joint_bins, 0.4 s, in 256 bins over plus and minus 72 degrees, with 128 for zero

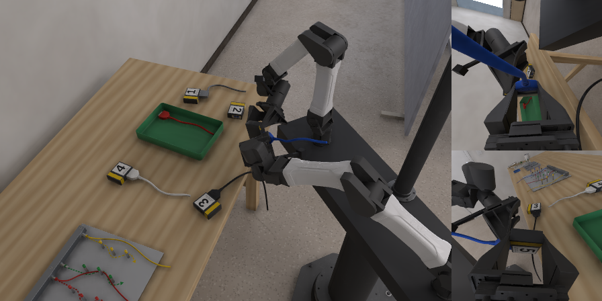R joints -64 1 142 63 27 85, 286 -376 164, 72 56 -41, 44 -82 -36, 60. L joints 58 63 55 0 40 82, 265 -317 141, -33 -89 -30, -11 36 -93, 39. Camera 724 499 1096, -24 -64 -73, -92 39 -4

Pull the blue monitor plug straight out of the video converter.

128 128 127 128 128 129 169 128 128 128 127 128 129 99
